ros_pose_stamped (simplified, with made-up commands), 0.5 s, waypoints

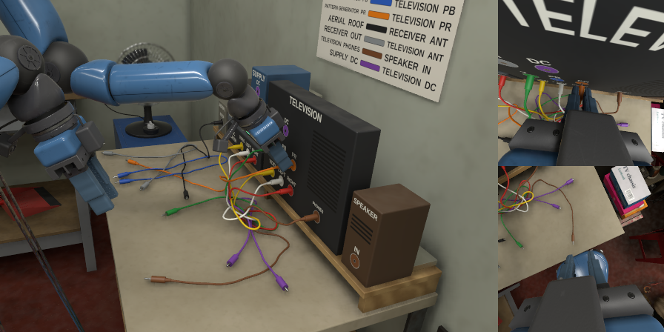R 256 -139 980, 41 -11 -91, -26 -96 0, 27. L 624 -25 943, 58 -1 -82, -3 -100 0, 11. Base. Camera 236 -730 1308, 36 83 -43, 92 -38 5
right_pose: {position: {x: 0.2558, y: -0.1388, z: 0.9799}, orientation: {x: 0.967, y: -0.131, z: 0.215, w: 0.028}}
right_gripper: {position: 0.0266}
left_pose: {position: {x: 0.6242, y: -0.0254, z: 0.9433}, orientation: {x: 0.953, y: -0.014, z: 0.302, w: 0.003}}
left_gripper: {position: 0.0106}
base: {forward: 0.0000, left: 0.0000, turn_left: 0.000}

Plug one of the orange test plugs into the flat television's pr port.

right_pose: {position: {x: 0.2570, y: -0.1390, z: 0.9798}, orientation: {x: 0.968, y: -0.131, z: 0.215, w: 0.028}}
left_pose: {position: {x: 0.6390, y: -0.0256, z: 0.9443}, orientation: {x: 0.951, y: -0.015, z: 0.309, w: 0.003}}
left_gripper: {position: 0.0000}
base: {forward: -0.0002, left: 0.0000, turn_left: 0.000}
